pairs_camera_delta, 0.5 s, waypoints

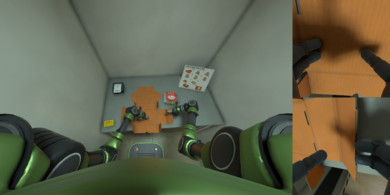R 232 164 945, -37 47 80, 93 17 33, 41, tips 0 -30 130, 12 27 129, -12 28 129. L -47 214 972, -1 48 88, 100 0 1, 66, tips 0 42 141, 12 -41 142, -12 -42 143. Base. Head 0 60. Camera 1744, 0 -50 -87

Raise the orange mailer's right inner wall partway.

R: position x=+24 y=+12 z=+23 rotation rx=-0.2 ry=+6.1 rz=-3.7 grip=-2 thumb thumb_x=+0 thumb_y=-1 thumb_z=+0 index index_x=+0 index_y=+0 index_z=+2 middle middle_x=+0 middle_y=+0 middle_z=+2 | L: position x=+0 y=+5 z=+7 rotation rx=+0.3 ry=+0.4 rz=-0.1 grip=+2 thumb thumb_x=+0 thumb_y=+5 thumb_z=+1 index index_x=+0 index_y=+0 index_z=+0 middle middle_x=+0 middle_y=+5 middle_z=+2 | base forward=+0 left=+0 turn_left=+0.0
